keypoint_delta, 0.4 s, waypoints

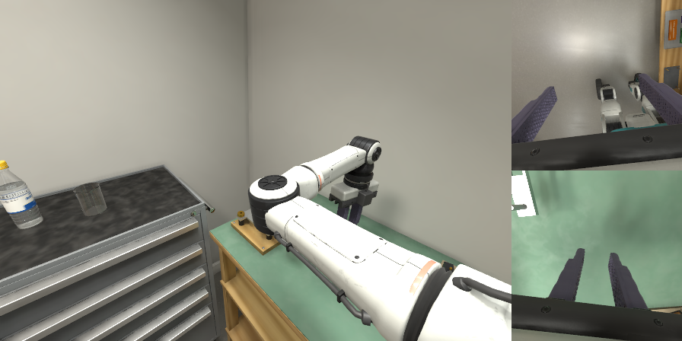R 266 436 498, 0 100 0, 90 0 43, 38. L -343 242 64, 0 100 0, 77 0 64, 128. Base. Head -40 25. Camera 561, 0 42 91, 100 0 0

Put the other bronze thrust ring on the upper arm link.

R564504472497500531507499470 L500499500 B500500500
